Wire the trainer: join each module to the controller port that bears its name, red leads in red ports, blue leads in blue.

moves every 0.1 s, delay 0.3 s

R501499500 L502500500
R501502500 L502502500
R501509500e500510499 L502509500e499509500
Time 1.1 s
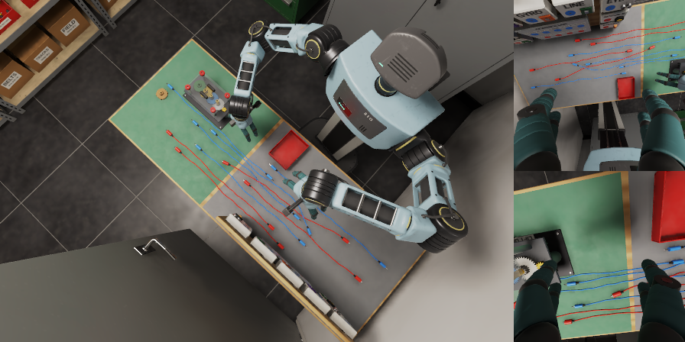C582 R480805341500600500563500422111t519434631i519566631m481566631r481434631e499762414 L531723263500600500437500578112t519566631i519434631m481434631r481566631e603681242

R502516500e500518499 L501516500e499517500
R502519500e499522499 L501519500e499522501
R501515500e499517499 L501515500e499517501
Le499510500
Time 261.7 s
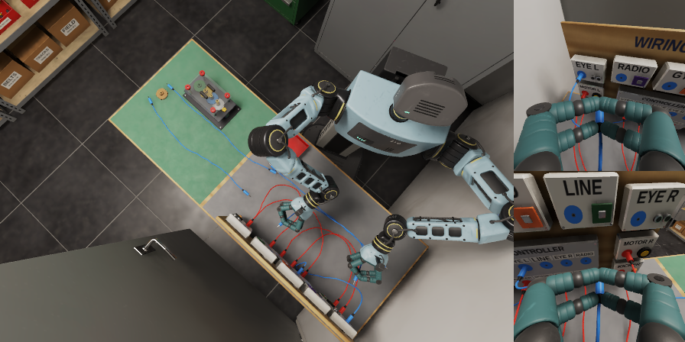C582 R520788240434547442434500575000t519495606i519504607m481509609r481491609e504716302 L579762197457547423413501549000t519504607i519496607m481492610r481509610e672704246

R487529481e492528497 L476525483
R485523483500498500500e492526500 L481522484500503500500
R487516486e493521502 L486516486
R490508491e494515503 L491509490
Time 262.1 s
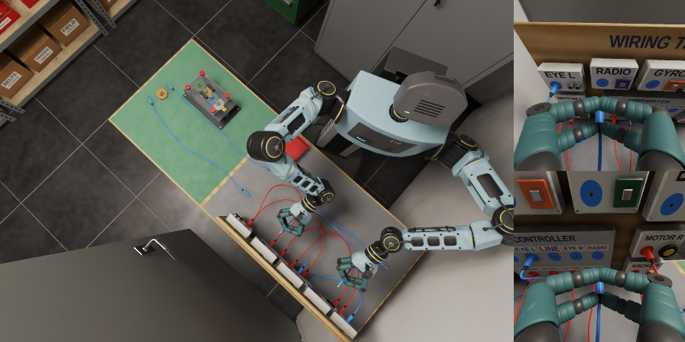C582 R521796234440547435427500568000t519495606i519504607m481509609r481491609e502724300 L568766192443547433424500565000t519504607i519496607m481492610r481509610e668708243

R494504495e495509503 L495504495
Re498504501 L498501498
hold
R500499500
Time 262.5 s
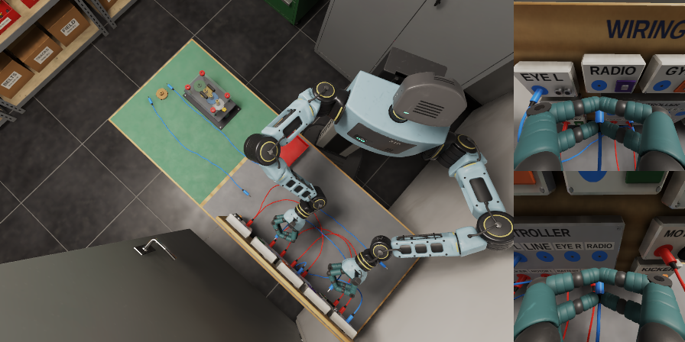C582 R516803228441547435426500567000t519495606i519504607m481509609r481491609e499731300 L562772187441547435426500567000t519504607i519496607m481492610r481509610e662713240

hold
hold
hold
hold
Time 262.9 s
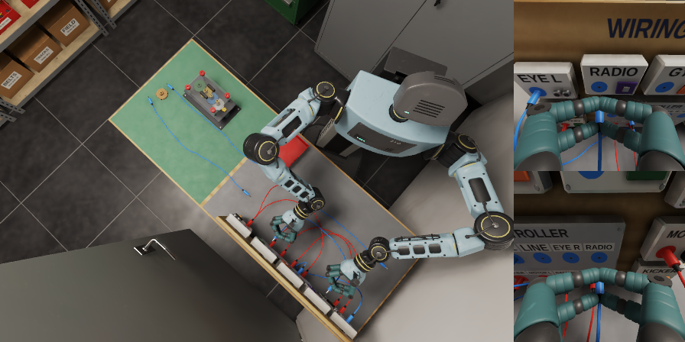C582 R515803227441547434426500567000t519495606i519504607m481509609r481491609e499732301 L561772186441547435426500567000t519504607i519496607m481492610r481509610e661714240

hold
hold
hold
hold
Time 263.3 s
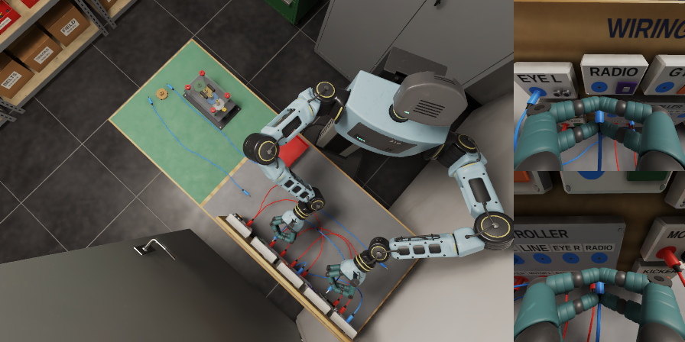C582 R515803227441547434426500567000t519495606i519504607m481509609r481491609e499732301 L561772186441547435426500567000t519504607i519496607m481492610r481509610e661714240

R500498502
hold
hold
R501499501
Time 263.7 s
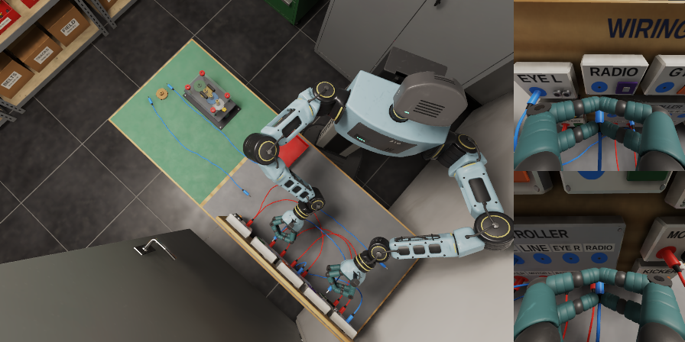C582 R515803227441547434426500567000t519495606i519504607m481509609r481491609e499732301 L561772186441547435426500567000t519504607i519496607m481492610r481509610e661714240

hold
hold
hold
R497500497 L497499497
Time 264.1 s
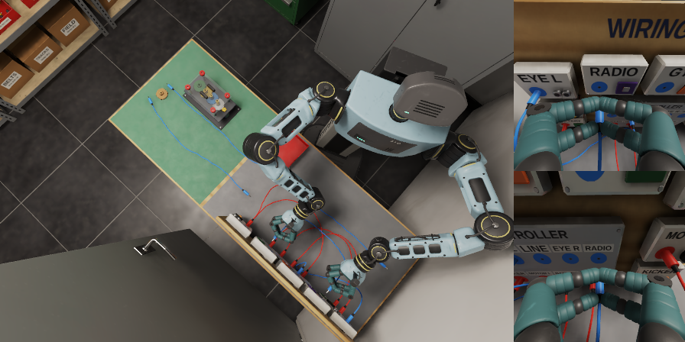C582 R515803227441547434426500567000t519495606i519504607m481509609r481491609e498732301 L561772186441547435426500567000t519504607i519496607m481492610r481509610e661714240

R494500493500500499500 L494499494501500499500
R492500490501500499500 L492500492
R492500491 L492499492
R494500493 L493499493
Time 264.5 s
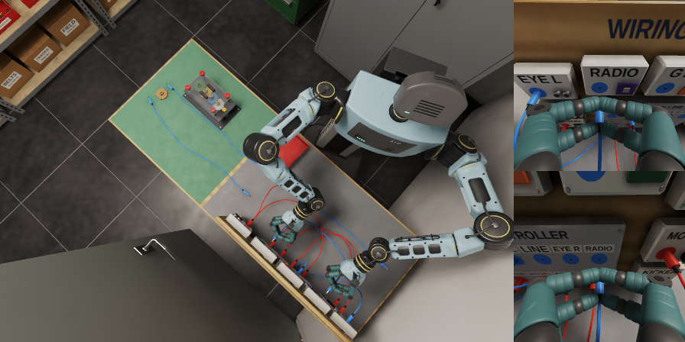C582 R515803227441547434426500567000t519495606i519504607m481509609r481491609e498732301 L561772185441547435426500567000t519504607i519496607m481492610r481509610e661714240

R495499494 L494499494
R495499494 L495499494
R494499494 L495499494
R493500494 L494500494
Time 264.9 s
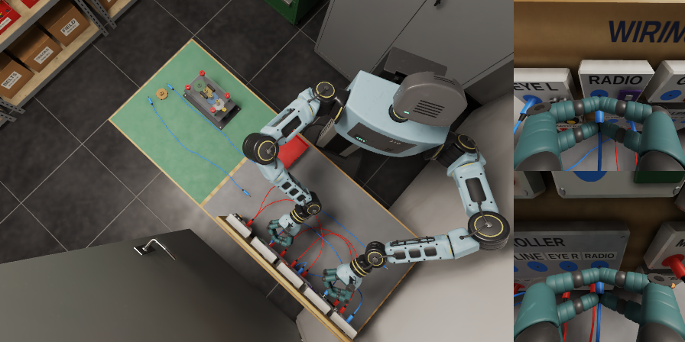C582 R512803223441548435426500567000t519495606i519504607m481509609r481491609e498732301 L558773182441548435426500567000t519504607i519496607m481492610r481509610e657713240

R492500493 L493500492
R491501491 L491501490
R491501491 L491501490
R490501491 L491501490m500525469
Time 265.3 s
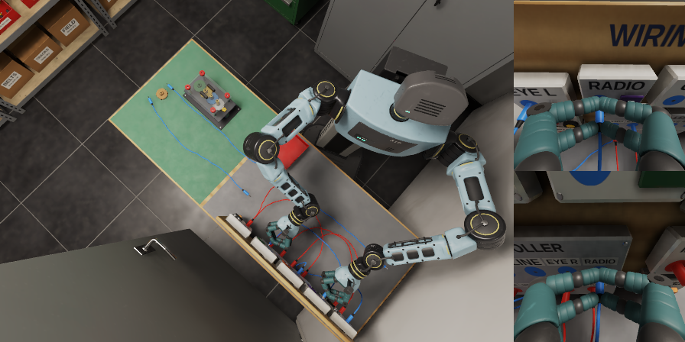C582 R510803221441548435426500567000t519495606i519504607m481509609r481491609e498732301 L556772180441548435426500567000t519504607i519496607m481491610r481509610e654713240

R490502490 L490502489
hold
hold
hold
